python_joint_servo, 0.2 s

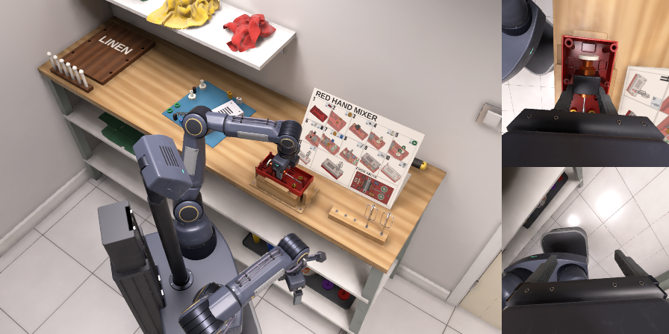R joints -41 -12 -21 107 -23 91 22, 296 -242 67, 0 0 -100, -1 -100 0, 110. L joints -6 17 27 80 -30 100 160, 417 159 101, -2 12 -99, 80 60 5, 44. Torso joints 297. Base. Camera 17 -838 1484, 17 60 -79, 95 -30 -2
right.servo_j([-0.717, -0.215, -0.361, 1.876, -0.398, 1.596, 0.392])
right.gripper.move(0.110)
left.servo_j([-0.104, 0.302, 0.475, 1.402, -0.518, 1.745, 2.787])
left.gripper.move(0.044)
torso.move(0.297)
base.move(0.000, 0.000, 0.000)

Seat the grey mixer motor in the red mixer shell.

left.servo_j([-0.081, 0.287, 0.477, 1.400, -0.482, 1.726, 2.757])
left.gripper.move(0.034)
